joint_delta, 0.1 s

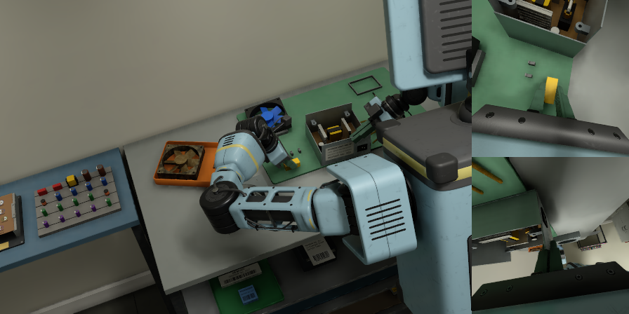R joints 88 26 -82 96 93 -40 -32, 481 69 92, 3 80 -60, -100 3 0, 2. L joints 80 55 -69 91 -82 67 -60, 516 261 30, 4 -51 -86, -100 -6 -1, 20. Torso joints 441. Base. Camera -572 575 1235, 69 -10 -71, -26 -96 -13

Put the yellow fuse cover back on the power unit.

R495498497494499502494498 L517504507514504518519490 B500500500
